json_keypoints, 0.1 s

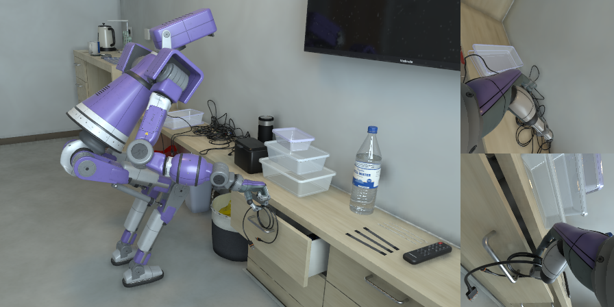R 344 -528 466, 27 -56 -78, 96 14 23, 0, tips 18 31 106, 20 46 106, 6 45 63, -10 43 56. L 439 399 775, 78 -59 -23, -48 -79 38, 96, tips 15 12 123, 21 -106 124, 4 -106 125, -13 -107 122. Camera -477 -1629 1145, 49 81 -32, 86 -51 2
{"right": {"points": [311.6, -461.2, 560.1, 334.2, -529.7, 463.6, 353.4, -526.8, 468.2], "thumb": [17.5, 31.1, 106.4], "index": [20.0, 46.5, 106.2], "middle": [6.5, 44.8, 62.8], "ring": [-10.2, 43.2, 55.6]}, "left": {"points": [346.4, 469.6, 803.3, 411.5, 353.5, 797.6, 467.4, 445.0, 753.2], "thumb": [15.0, 12.0, 123.1], "index": [21.1, -105.7, 124.2], "middle": [4.0, -106.2, 125.3], "ring": [-12.6, -106.9, 121.5]}}

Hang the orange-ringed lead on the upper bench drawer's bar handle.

{"right": {"points": [298.6, -456.6, 543.5, 333.9, -525.5, 451.2, 352.4, -522.2, 458.1], "thumb": [17.3, 33.5, 104.1], "index": [20.7, 41.6, 103.6], "middle": [6.4, 44.5, 62.8], "ring": [-10.1, 42.8, 56.0]}, "left": {"points": [346.3, 469.5, 803.0, 411.5, 353.4, 797.2, 467.3, 444.8, 752.8]}}
